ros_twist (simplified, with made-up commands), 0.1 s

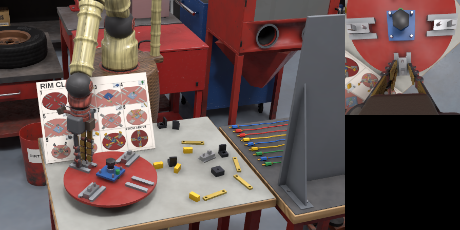R 565 -304 88, 0 0 -100, 66 -75 0, 34. Base. Camera 2006 -618 1041, -81 36 -47, 39 92 4

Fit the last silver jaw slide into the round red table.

twist: {linear: {x: 0.004, y: 0.004, z: 0.054}, angular: {x: -0.03, y: -0.02, z: 0.04}}
gripper: {position: 0.034}
cmd_vel: {linear: {x: 0.000, y: 0.000}, angular: {z: 0.00}}
